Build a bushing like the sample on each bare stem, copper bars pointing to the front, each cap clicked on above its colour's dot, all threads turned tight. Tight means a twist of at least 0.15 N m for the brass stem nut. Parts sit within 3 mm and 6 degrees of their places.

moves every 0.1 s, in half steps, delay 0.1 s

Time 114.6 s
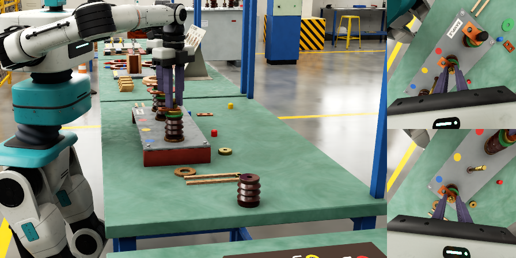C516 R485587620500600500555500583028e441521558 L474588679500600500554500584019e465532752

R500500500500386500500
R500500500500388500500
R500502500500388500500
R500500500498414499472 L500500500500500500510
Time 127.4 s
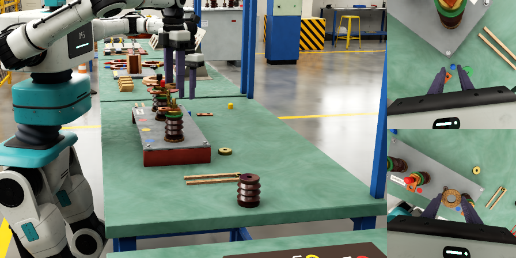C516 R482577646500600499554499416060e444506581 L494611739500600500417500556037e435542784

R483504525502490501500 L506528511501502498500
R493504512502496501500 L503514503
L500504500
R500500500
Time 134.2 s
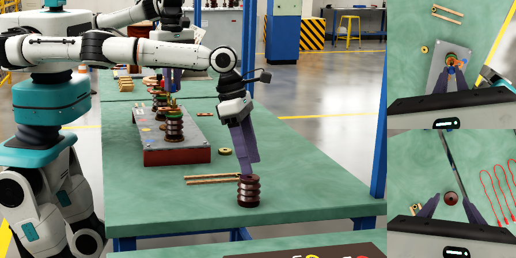C516 R535605536526596491467500406073e443536557 L484576621500600500418500442021e468519693

L505512493
L502512496
L501514498
L501514498
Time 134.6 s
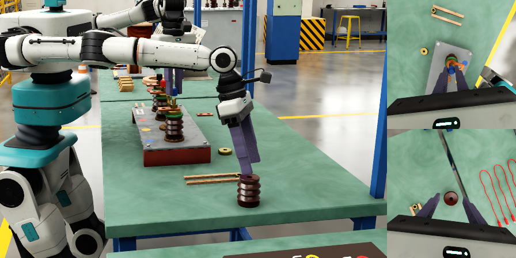C516 R535605536526596491467500406073e443536557 L485579619500600500418500442021e468521692

L500512500
L500512500
L500510500
L500508500
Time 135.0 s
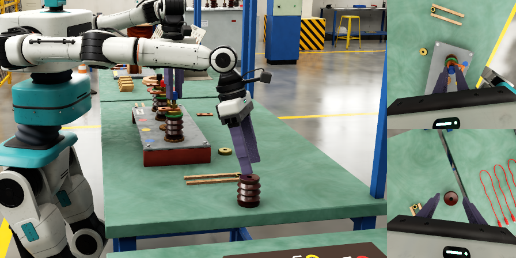C516 R535604536526596491467500406073e443536557 L485581619500600500418500442021e468522692

L500508500
L500510500
L500510500
L500510500
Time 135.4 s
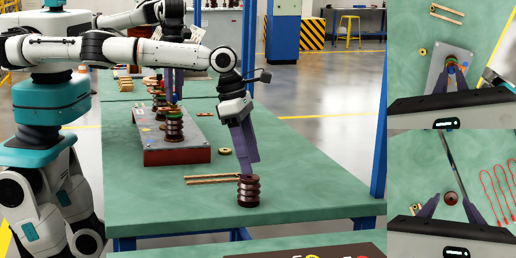C516 R535604536526596491467500406073e443536557 L485583619500600500418500442021e469523692

L500512500
hold
L500512500
hold
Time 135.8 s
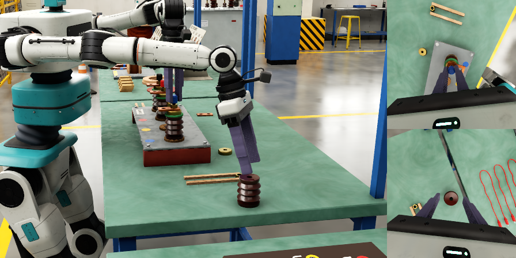C516 R535604536527596491467500406073e443536557 L485583619500600500418500442021e469523693

L500506500
L500500500
L500498500
L500496500
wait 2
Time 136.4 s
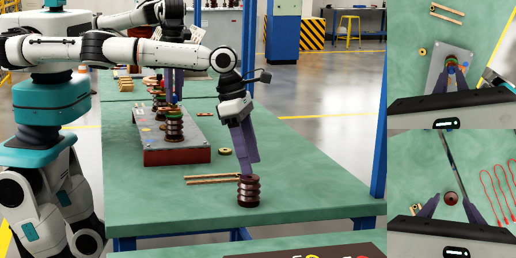C516 R535605536526596491467500406073e443536557 L485583619500600500418500442021e469523693

hold
R500512500
R500528500
R500546500
R500554500
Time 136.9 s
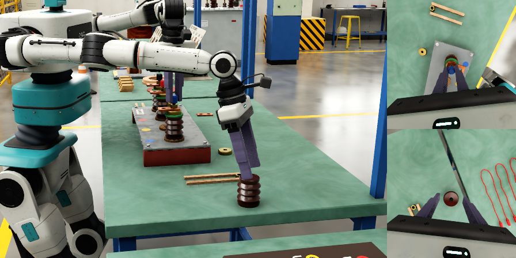C516 R535610536526596491467500406073e443539557 L485583619500600500418500442021e469523693

R500550500
R500538500
R500524500
R500512500499500497474 L500500500500500500513
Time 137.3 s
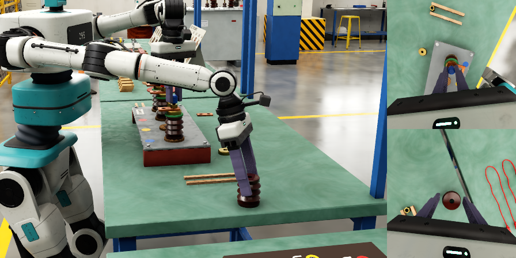C516 R535619536526596491467500406073e444544558 L485583619500600500418500442021e469523693

R500506500
hold
hold
hold
hold
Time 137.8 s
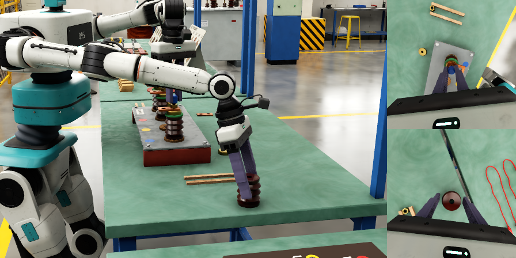C516 R535620536527596490467500406073e443544557 L485583619500600500418500442021e469523693

hold
hold
hold
hold
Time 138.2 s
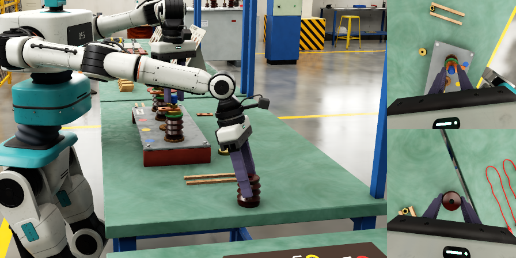C516 R535620536527596490467500406055e443544557 L485583619500600500418500442034e469523693

R499498502 L500500500
R495486507 L500492500
R490470518e485466478 L500482500
R479446539502494501500e473442467 L499466506
R464428563501488503500e462436457 L501454518
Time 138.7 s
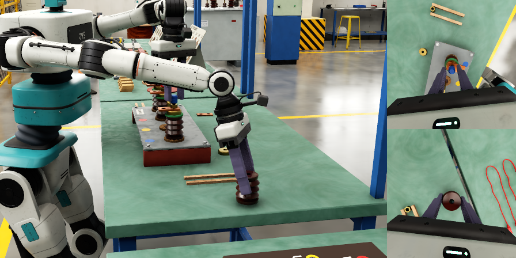C516 R533616539527596490468500405055e440537552 L485581619500600500418500442034e468521693

R453420578501482503500e458434460 L510456543
R452418586501478503500 L517468573500498500500
R450422590500476504500 L519488597
R449422593500474504500 L519508613500498500500
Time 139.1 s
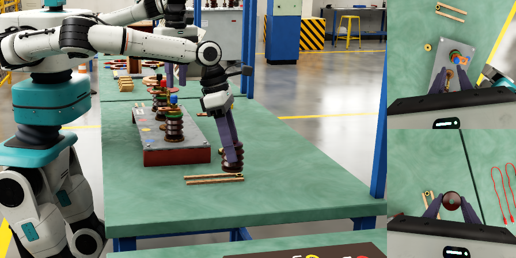C516 R523599556527596494482499402055e431523544 L487572632500600500419500442034e471518707

R448424595501472503500 L518522619
R448426595501470503500 L517530621502498501500
R447430597503470503500 L516538620
R446434599504472502500 L514542619501498503500
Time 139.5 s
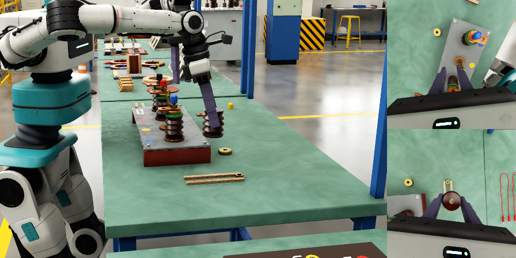C516 R513585574526597499500499400055e427517543 L491577655501600499420500441034e471521727

R446438601502472501500 L512542618501496503500
R444442604500470500500e495462517 L510542618502496501537
R443448606500470500500e498464521 L508544617
R440454609503470499500e502468525 L506544616502498501500
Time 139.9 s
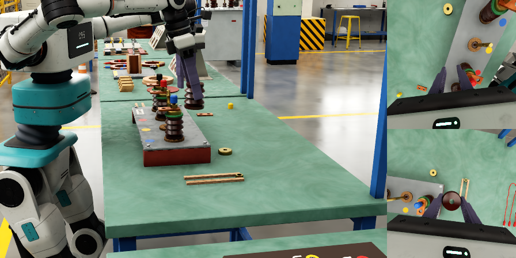C516 R498571599525597506525499403055e425507547 L494587685500600499421500439034e463530756

R440464609503472499500 L504544617
R439472611503474499500 L502546616502498501500e437522580
R441484612503474499500 L500546616500496500500
R443498606501476498500 L498544617
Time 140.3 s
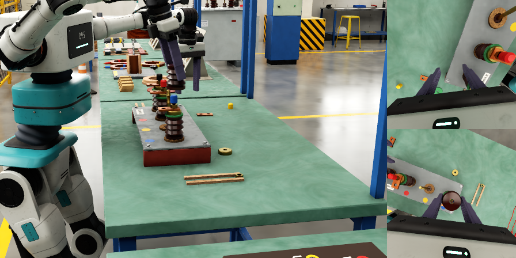C516 R484564624524596512545500411055e427501554 L494598711500600499422499438071e448536774

R450508591501480498500 L493546617503498499500
R460514572503486499500 L489546615
R473512547502490501500 L486544612502498501500
R484508528500494500500 L484544608
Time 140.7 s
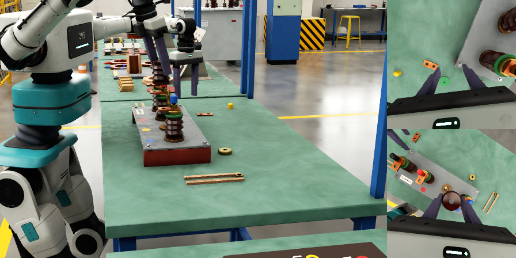C516 R474566642524596516556500417055e431499562 L492608737500600500423500436071e432541786

R493504512 L483544591500498500500
L483540569
R501498498502500501500 L489532541
L494524519
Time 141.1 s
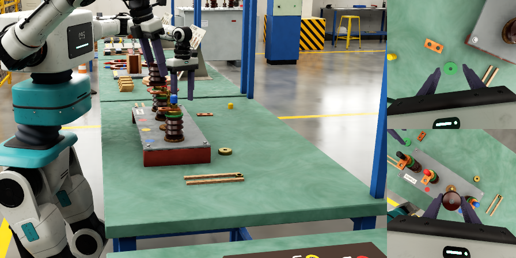C516 R472567644523596516558500418055e432499562 L488617755500600499424499435071e421543790

L498512506
hold
hold
L500500500
hold
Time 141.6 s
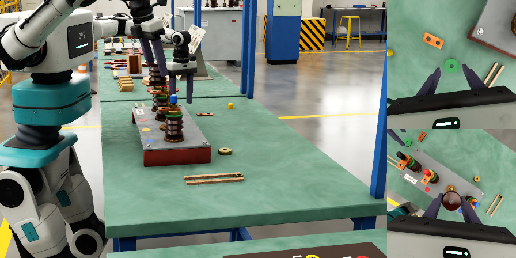C516 R473567644523596517558500418055e432499562 L488620756500600500424500435071e421543790

R505498504
R515500511
R525502517
R530502522
R526504520e513498525
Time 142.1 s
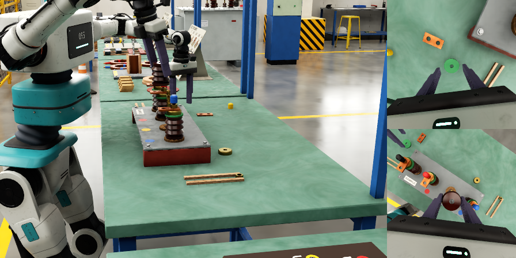C516 R477568647523596517558500418055e435500567 L488620757500600500424500435071e421543790

R518508514
R510510507
R506512502
R504512502
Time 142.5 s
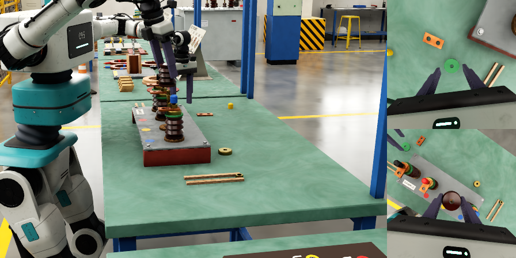C516 R480570650523596516558500418055e436500569 L488620757500600500424500435071e421543790

R500512500
R498512499
R498512499
R500518500
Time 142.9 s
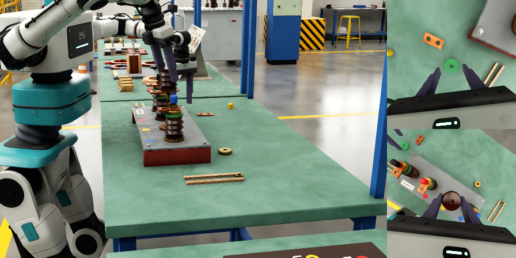C516 R480573650523596517558500418055e437502569 L488620756500600500424500435071e421543790

R500528500
R500544500
R500560500
R498574499 L500506500
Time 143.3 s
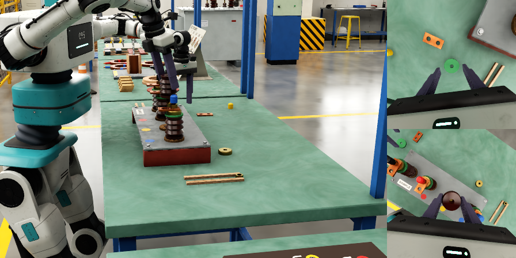C516 R481582650523596517558500418055e440506569 L488620756500600500424500435071e421543790

R500582500 L498518499
R499576502e518524510 L499528497
R497558501 L501534498
R498536499 L500528500
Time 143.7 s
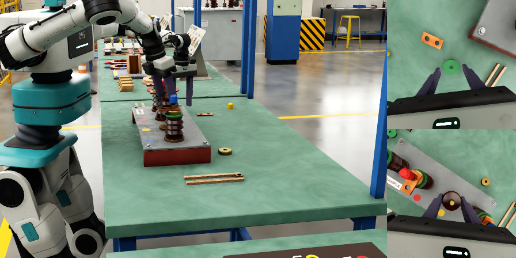C516 R481599650523596517558500418055e444512571 L487624756500600500424500435071e422543790

R500520500 L500518500
R500508500500500500514 L500508500500498500476
hold
hold
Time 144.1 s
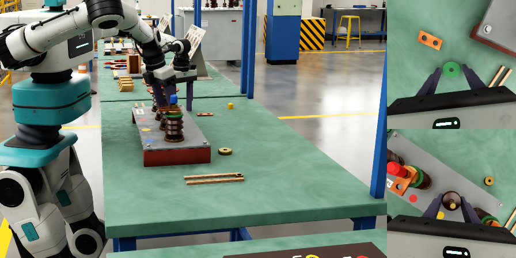C516 R481603650523596517558500418055e444513571 L488628756500600500424500435071e422544790

hold
L498500499
hold
R500492500 L502492496
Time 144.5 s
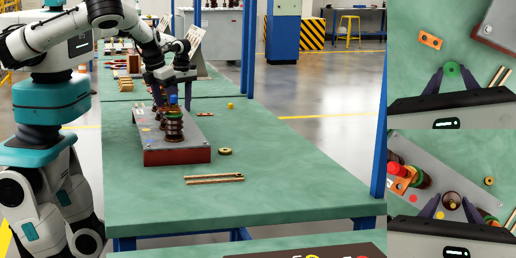C516 R481603650523596517558500418069e444513571 L487628756500600500424500435055e422544790

R500474500 L506480492
R500446496497500501500 L512460477
R500414489496500505500 L517438455500502500500
R499396471493500510500 L521424435
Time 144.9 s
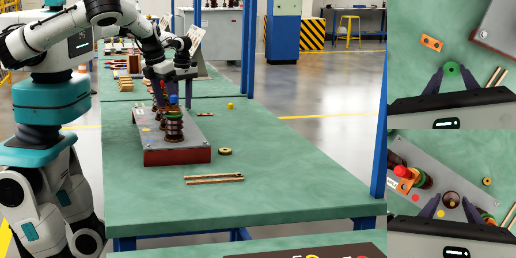C516 R481597650523596516558500418069e443510570 L489623754500600500424500435055e424543789

R500394445493500512500e484482491 L522422418500502500500e557478474
R499412417492500514500e464474463 L521424407500504500500
R500436389491500516500 L515430400
R501460376489500515500 L509438395500502500500
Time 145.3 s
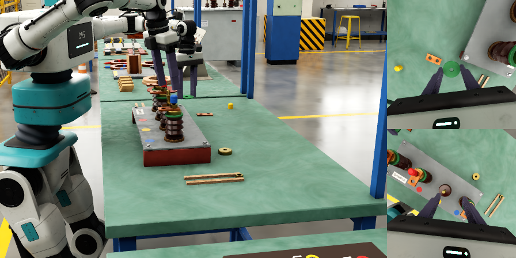C516 R481573635514599510558500418069e434503561 L494604733500600500423500437055e439538781

R504482371489500515500 L505442393500504500500
R504498380490500513500 L501448392
R503510397491500511500 L495452387499502502500
R502514425492500508500 L488458386499504502500e557466429
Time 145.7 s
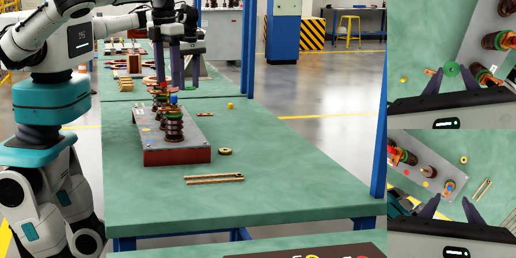C516 R482570608503600503558501418069e428507550 L495591709500600501421500438055e454532768

R500516454496500505500 L484462386498504499500
R501512477497500503500 L475466387
L469470386498502499500
R501502498 L461472389
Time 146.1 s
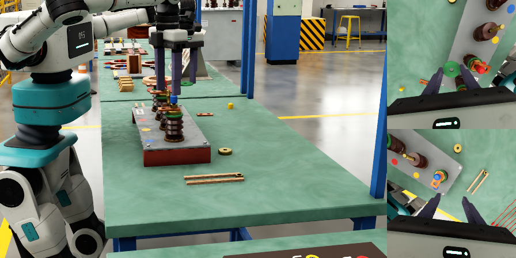C516 R482572599500600500558500419069e427509548 L491583683500600501420500440055e465525750

L452474394498504499500
L448478408e517472427
L450482428
L460484452499502502500
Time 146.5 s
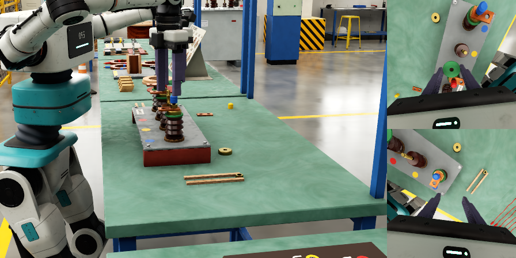C516 R482572599500600500558500419069e427509548 L480578661501600501419501441055e470519733

L473486471
L485492485
hold
hold
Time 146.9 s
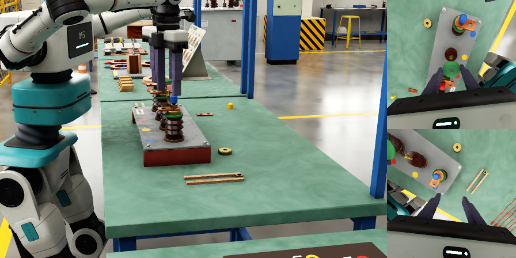C516 R482573599500600500558500419069e427509548 L475575655500600500418500442055e470518729

hold
L507502488
L514506478
L517512475
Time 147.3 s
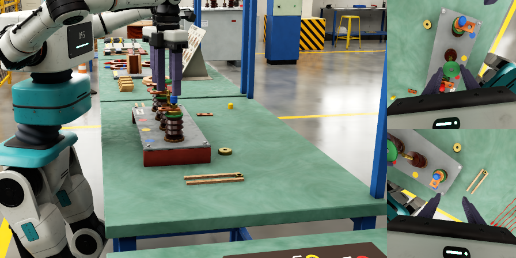C516 R482572599500600500558500419069e427509548 L477576653500600500418500442055e471518727

L517514477
L512514483
L507512490
L502512494
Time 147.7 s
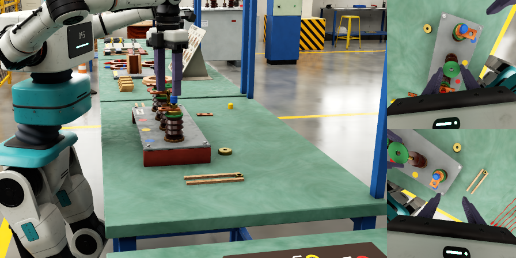C516 R482573599500600500558500419069e427509548 L479579649500600500418500442055e471520724

L501514498
L500516500
L499516502
L499518502
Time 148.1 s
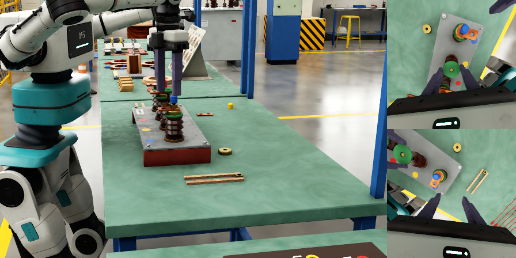C516 R482572599500600500558500419069e427509548 L479582649500600500418500442055e472522723

L500522500
L500530500
L500538500
L500536500
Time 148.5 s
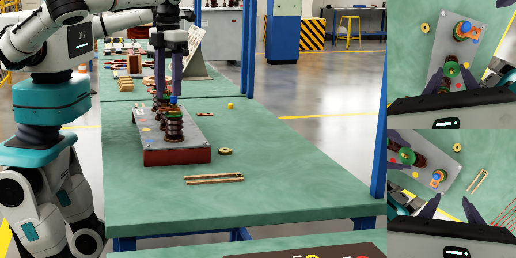C516 R482572599500600500558500419069e427509548 L479589649500600500418500442055e473525724

L500528500
L500520500
L500512500500500500513
hold
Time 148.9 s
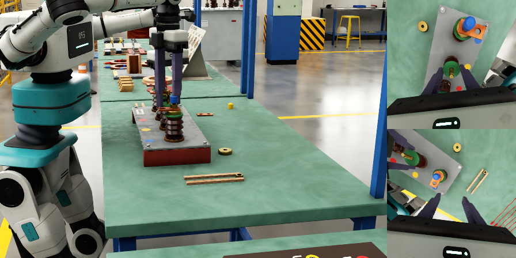C516 R482572599500600500558500419069e427509548 L479594649500600500418500442055e473527724

hold
hold
hold
L500492500
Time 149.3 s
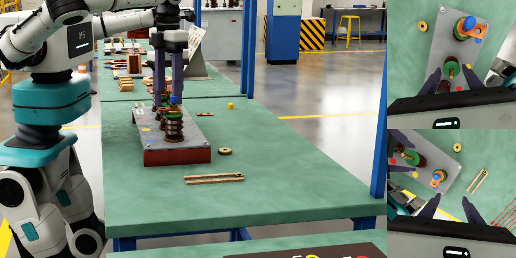C516 R482573599500600500558500419069e427509548 L479594649500600500418500442068e473527724

L500480500
L502464501
L503450503500502500500
L509440515500504500500
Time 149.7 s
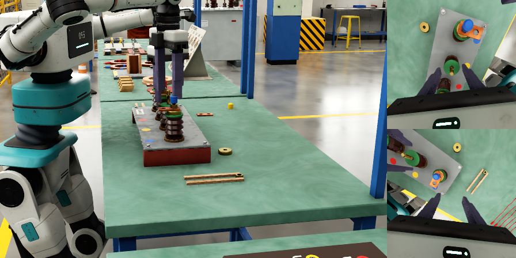C516 R482573599500600500558500419069e427509548 L480586649500600500418500443068e472524724

L519440532500506500500
L533464556500510500500
R501498503 L543496577500512500500
R510498513 L549524593500512500500e486518579
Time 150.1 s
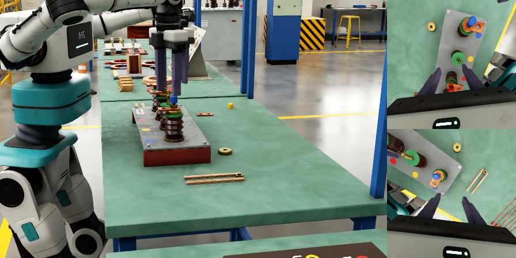C516 R482572599500600500558500419069e427509548 L486579661500600500414500449068e470522734

R519496526e518490525 L552540601500514500500
R537496546e532488547 L551550605500514500500
R555500565501498498500 L549554604502514501511
R569522571502496496500 L546556605502516501500
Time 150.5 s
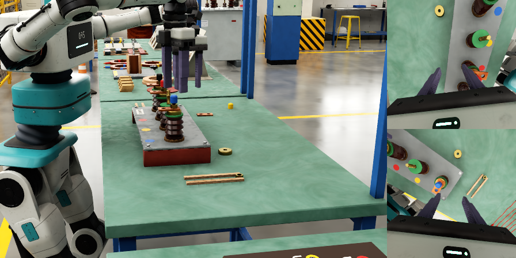C516 R488572607500600500558500419069e431507554 L496587681500600499410500457068e467527748

R579544569504496495490 L544558604501516498500
R579564558504496495500 L542558605501516498500
R578578547503496493500 L536558607502516501500
R574588536503496493500 L534556608500516500500
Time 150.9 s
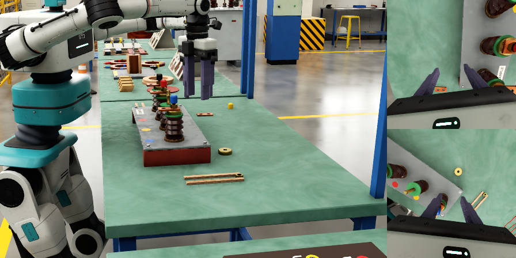C516 R507585623503600503561501421059e446516574 L506602708499600500405499470079e457537765

R568592529503496493500 L531554609501516498500e460518546
R561596524503496493500 L526552611501514498500e464510539
R556596518502496494500 L519548608500514500500e465514535
R544584510502496494500 L511540594500512500500
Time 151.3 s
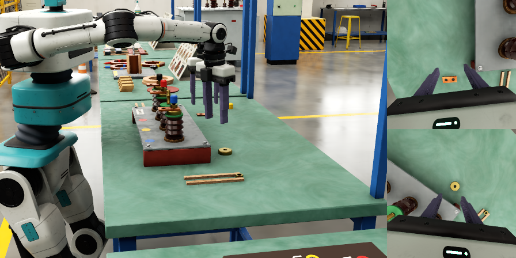C516 R519603628505600505563501423059e452527583 L511613730500600499402500480079e451540772

R530568506 L505530579501508498500
R518548503502498496500 L499520552503506499500
R508530501 L496514529
L497508512
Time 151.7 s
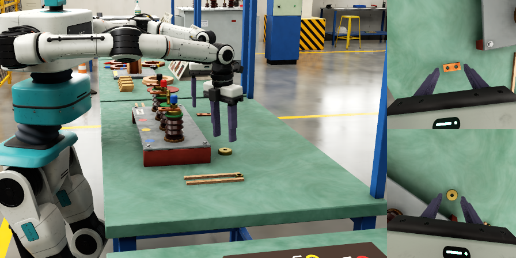C516 R524616630507600507565501424059e454538590 L512619745500600500401500486079e445543778

R501504498
hold
hold
R502514501
R502530501
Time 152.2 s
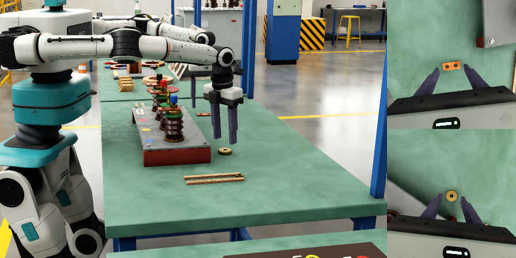C516 R525618630507600507565500424059e454539590 L511619746500600500401500486079e444543778

R500540500
R501538498
R500526500
R500514500501500498475
